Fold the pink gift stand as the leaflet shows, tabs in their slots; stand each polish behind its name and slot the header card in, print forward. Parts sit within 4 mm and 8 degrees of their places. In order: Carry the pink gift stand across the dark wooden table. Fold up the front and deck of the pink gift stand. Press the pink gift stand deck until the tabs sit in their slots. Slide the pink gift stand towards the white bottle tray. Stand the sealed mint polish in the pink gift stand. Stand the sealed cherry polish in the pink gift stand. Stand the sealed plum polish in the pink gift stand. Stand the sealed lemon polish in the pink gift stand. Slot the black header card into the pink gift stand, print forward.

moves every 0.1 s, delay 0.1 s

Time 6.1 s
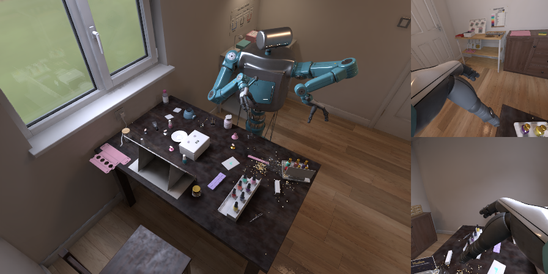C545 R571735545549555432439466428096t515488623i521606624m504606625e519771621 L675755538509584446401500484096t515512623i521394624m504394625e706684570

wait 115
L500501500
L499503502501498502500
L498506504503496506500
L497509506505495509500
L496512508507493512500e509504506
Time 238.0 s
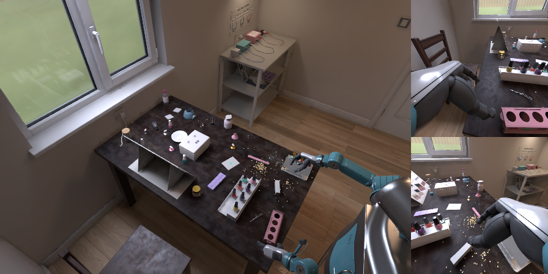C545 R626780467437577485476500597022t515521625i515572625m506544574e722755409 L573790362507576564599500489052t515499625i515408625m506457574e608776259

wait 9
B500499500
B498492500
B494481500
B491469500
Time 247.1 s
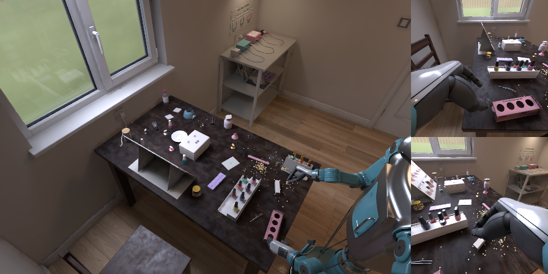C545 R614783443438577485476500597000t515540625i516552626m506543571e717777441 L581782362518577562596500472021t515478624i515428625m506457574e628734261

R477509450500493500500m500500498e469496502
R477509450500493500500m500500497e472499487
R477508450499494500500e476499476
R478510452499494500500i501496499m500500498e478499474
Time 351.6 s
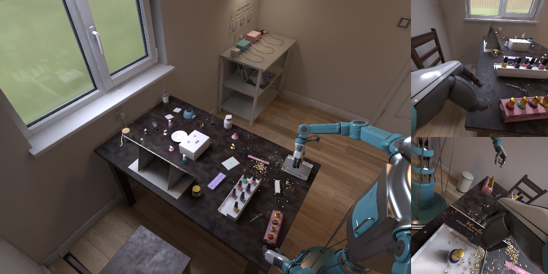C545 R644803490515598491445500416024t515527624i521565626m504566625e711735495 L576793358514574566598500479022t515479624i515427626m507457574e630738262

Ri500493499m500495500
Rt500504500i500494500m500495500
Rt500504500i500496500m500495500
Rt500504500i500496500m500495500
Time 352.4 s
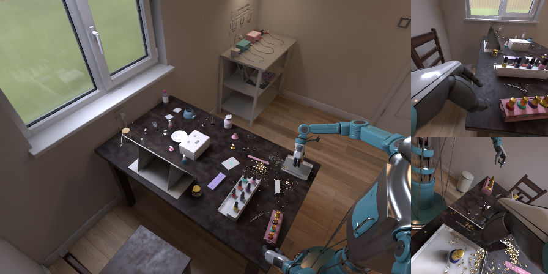C545 R644803490515598491445500416003t516535624i521552626m504554626e711735495 L576793358514574566598500479022t515479624i515427626m507457574e630738262

Rt500501500i500498499m500499499
Rt501512496i499490496m501496497
Rt503524489i498482492m501492495
Rt504533483i497477488m501489494
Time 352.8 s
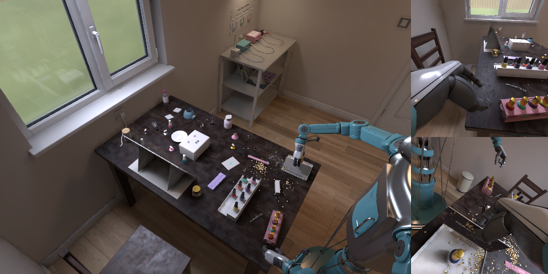C545 R644803490515598491445500416000t515537624i521550625m504551625e711735495 L576793358514574566598500479022t515479624i515427626m507457574e630738262

Rt504531484
Rt504531484i497477488
hold
R500493500
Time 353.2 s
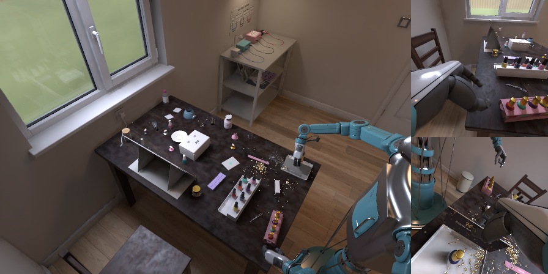C545 R644803490515598491445500416000t516539624i522549625m504550624e711735495 L576793358514574566598500479022t515479624i515427626m507457574e630738262

R500483500
R500470501
R499460500
R496458495500502500500
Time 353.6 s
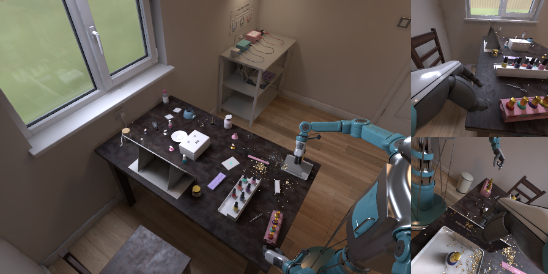C545 R644796490515598491445500416000t515539624i521549625m504550624e713732497 L576793358514574566598500479022t515479624i515427626m507457574e630738262

R491461487500505500500
R483474475501510501500
R476489464502515501500e500497501
R472498457501517501500e495502499
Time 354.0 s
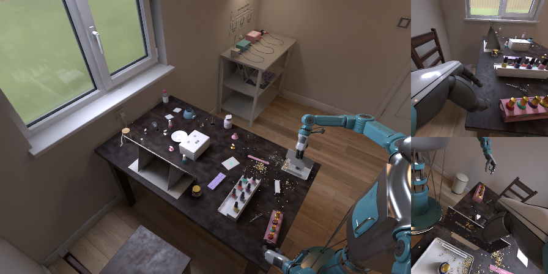C545 R640780484514599491439501421000t515539624i521549625m504550625e715727499 L576793358514574566598500479022t515479624i515427626m507457574e630738262

R471500456501518502500e490505498
R471500456502518502500
R471499456502518502500
R470500456502517502500
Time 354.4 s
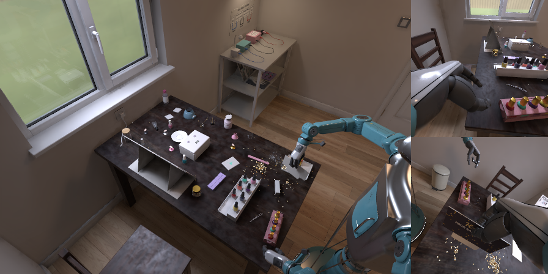C545 R628780466510599491420502439000t515539624i521549625m504550625e711728498 L576793358514574566598500479022t515479624i515427626m507457574e630738262

R470500457502517502500
R471499457502518502500
R472500456502518502500
R471500456502518502500
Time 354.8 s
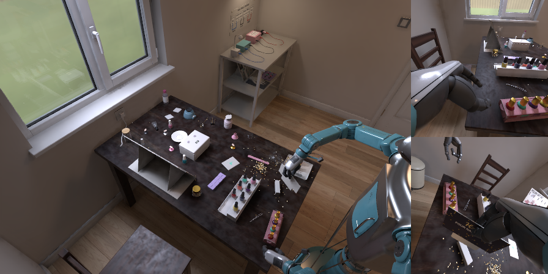C545 R615780447505600492408502462000t515539624i521549625m504550625e698734493 L576793358514574566598500479022t515479624i515427626m507457574e630738262

R471500456502518502500
R471500457502518502500
R471500457502518502500
R471500456502518502500
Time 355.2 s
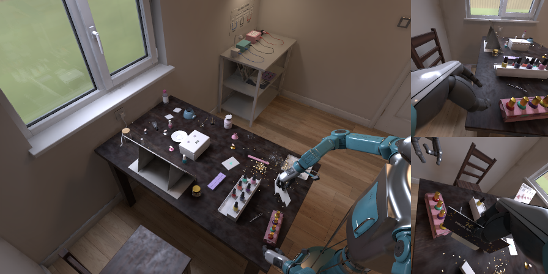C545 R602780428501600494401500487000t515539624i521549625m504550625e681741481 L576793358514574566598500479022t515479624i515427626m507457574e630738262

R471500456502518502500
R471501457503518502500e463501449
R473502458503518501500e466497446
R481510463502515501500e477500452
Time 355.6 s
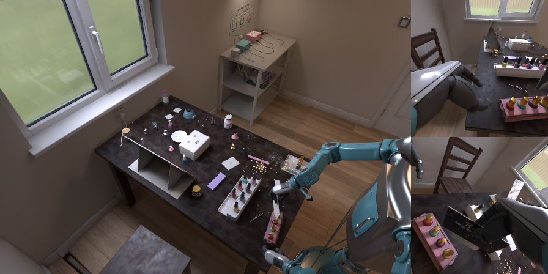C545 R589780410497600497401498514000t515539624i521549625m504550625e665745461 L576793358514574566598500479022t515479624i515427626m507457574e630738262

R491521472502512501500e488503464
R501528483502509501500e495501481
R508530491501506501500e498499495
R507522496e499498501
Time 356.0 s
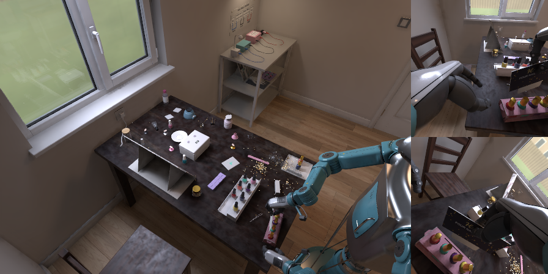C545 R584787397496600501405496532000t515539624i521549625m504550625e658745445 L576793358514574566598500479022t515479624i515427626m507457574e630738262

R503510499
hold
hold
hold
